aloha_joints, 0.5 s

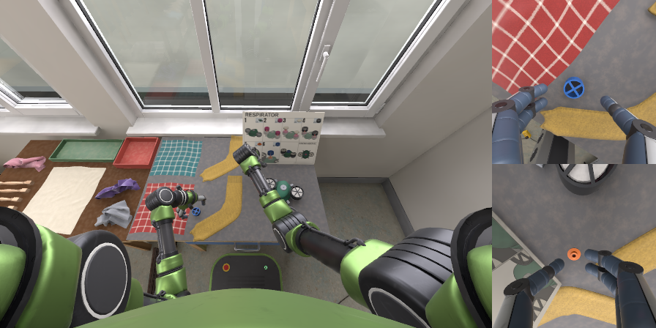R joints -27 19 76 -34 -74 -119, 592 -27 813, 0 0 -100, -86 51 0, 30, tips 0 -23 145, 12 24 146, -12 24 147. L joints 19 -18 119 38 -88 109, 372 248 817, 0 0 -100, 57 -82 0, 79, tips 0 49 145, 12 -47 147, -12 -47 147. Torso joints 641. Base. Head 0 57. Camera 103 1 1633, 54 0 -84, 0 -100 0
[0.327, -0.312, 2.071, 0.667, -1.544, 1.902, 0.63, 0.000, 0.049, 0.145, 0.012, -0.047, 0.147, -0.012, -0.047, 0.147, -0.471, 0.336, 1.333, -0.598, -1.297, -2.082, 0.24, 0.000, -0.023, 0.145, 0.012, 0.024, 0.146, -0.012, 0.024, 0.147, 0.641, 0.000, 0.000, 0.000, 0.002, 0.999]

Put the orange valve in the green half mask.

[0.328, -0.312, 2.071, 0.667, -1.544, 1.902, 0.63, 0.000, 0.048, 0.145, 0.012, -0.048, 0.146, -0.012, -0.048, 0.147, -0.478, 0.355, 1.268, -0.608, -1.259, -2.047, 0.25, 0.000, -0.025, 0.146, 0.012, 0.023, 0.147, -0.012, 0.025, 0.146, 0.641, 0.000, 0.000, 0.000, 0.002, 0.999]
